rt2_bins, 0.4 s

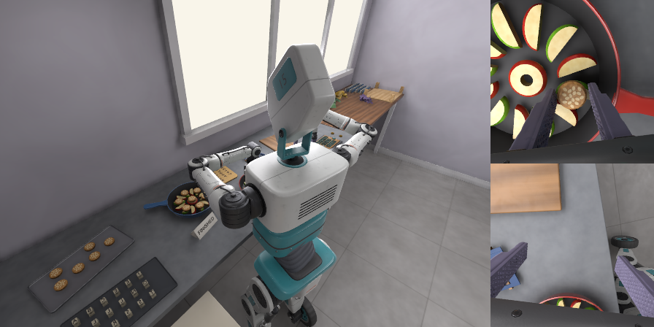R 389 -423 1038, 1 0 -100, -99 13 -1, 128. L 391 -68 894, 0 0 -100, -54 84 0, 47. Base. Camera -372 480 1718, 69 -45 -57, -55 -84 0

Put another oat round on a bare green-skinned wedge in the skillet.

0 128 128 128 128 128 128 0 129 136 153 129 128 128 161 128 128 128
